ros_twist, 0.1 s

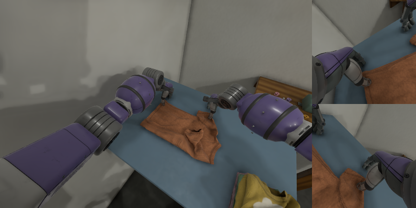R 611 -193 16, -5 4 -100, 99 -13 -5, 52, tips 15 13 124, 21 80 126, 4 80 125, -13 81 121. L 662 26 17, -6 -3 -100, -93 36 5, 52, tips 15 -13 124, 21 -81 125, 4 -81 125, -12 -81 122. Base. Head 8 48. Camera 151 11 545, 66 9 -74, 14 -99 0

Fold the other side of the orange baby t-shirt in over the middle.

right_twist: {linear: {x: -0.009, y: -0.002, z: -0.001}, angular: {x: 0.00, y: 0.00, z: 0.00}}
right_gripper: {position: 0.043}
right_thumb: {thumb_x: 0.000, thumb_y: 0.031, thumb_z: 0.005}
right_index: {index_x: 0.000, index_y: -0.026, index_z: 0.000}
right_middle: {middle_x: 0.000, middle_y: -0.021, middle_z: 0.004}
right_ring: {ring_x: 0.000, ring_y: -0.026, ring_z: 0.000}
left_twist: {linear: {x: -0.006, y: 0.004, z: -0.003}, angular: {x: 0.00, y: 0.00, z: 0.00}}
left_gripper: {position: 0.043}
left_thumb: {thumb_x: 0.000, thumb_y: -0.026, thumb_z: 0.000}
left_index: {index_x: 0.000, index_y: 0.025, index_z: 0.000}
left_middle: {middle_x: 0.000, middle_y: 0.026, middle_z: -0.001}
left_ring: {ring_x: 0.000, ring_y: 0.026, ring_z: 0.000}
cmd_vel: {linear: {x: 0.000, y: 0.000}, angular: {z: 0.00}}
head: {pan: 0.00, tilt: 0.00}
